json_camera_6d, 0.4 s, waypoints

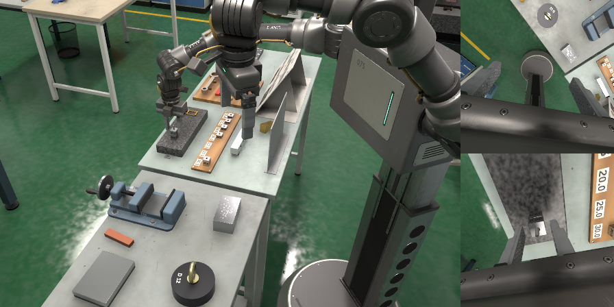R -224 -102 1667, -1 78 62, 95 20 -23, 41. L 11 -75 843, -1 78 63, -35 -59 73, 110. Base. Camera 1914, 1 -78 -63
{"right": {"position": [-0.224, -0.102, 1.667], "rotation": [0.307, -0.588, 0.748, 0.952, 0.198, -0.235], "gripper": 0.041}, "left": {"position": [0.011, -0.075, 0.843], "rotation": [-0.938, 0.213, -0.272, -0.346, -0.592, 0.728], "gripper": 0.110}, "base": [0.000, 0.000, 0.000]}

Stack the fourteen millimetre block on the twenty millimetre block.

{"right": {"position": [-0.118, -0.153, 1.747], "rotation": [0.299, -0.591, 0.749, 0.954, 0.194, -0.228], "gripper": 0.041}, "left": {"position": [0.012, -0.075, 0.843], "rotation": [-0.938, 0.213, -0.273, -0.346, -0.592, 0.728], "gripper": 0.110}, "base": [0.000, 0.000, 0.000]}
